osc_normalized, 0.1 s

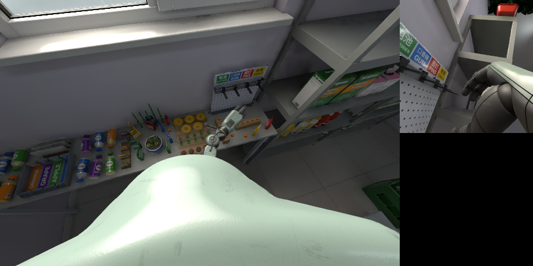R 585 -315 1025, 65 -60 -46, 13 -52 85, 65, tips 19 14 149, 31 98 150, 8 98 150, -14 48 79. Base. Camera 96 -10 1679, 50 -7 -87, -14 -99 0

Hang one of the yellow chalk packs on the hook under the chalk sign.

[-0.025, -0.044, -0.022, 0.058, 0.009, 0.028, -0.13, 0.000, 0.000, 0.000, 0.000, 0.000, 0.000, 0.000, 0.000, 0.000, 0.000, 0.000, 0.000, 0.000, 0.000, 0.000]
